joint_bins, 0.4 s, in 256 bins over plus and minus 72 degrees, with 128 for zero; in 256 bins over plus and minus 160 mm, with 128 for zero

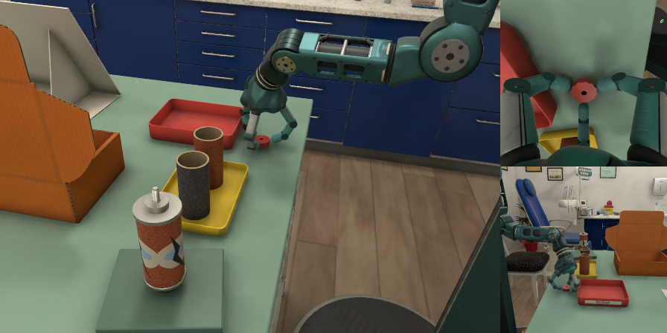R joints -17 -4 91 -26 -56 -137, 410 60 850, 0 0 -100, -95 30 0, 46, tips 0 -31 137, 27 16 136, -27 15 136. Torso joints 834. Base. Camera -33 720 1320, 48 -67 -56, -80 -60 4

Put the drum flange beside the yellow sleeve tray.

118 125 140 124 118 135 64 128 132 128 125 126 127 131 126 127 128 128 128 128
